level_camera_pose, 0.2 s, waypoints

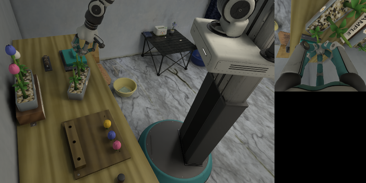R -219 539 830, -36 93 5, -93 -36 4, 23, tips 0 -18 146, 18 -6 147, 12 17 146, -13 16 147, -19 -6 146. Camera 718, 9 69 72, 99 -12 0
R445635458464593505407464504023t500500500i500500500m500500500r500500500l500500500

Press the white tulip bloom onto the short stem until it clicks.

R445635458464593505407464504008t499516491i477508485m485481486r517481486l520507488
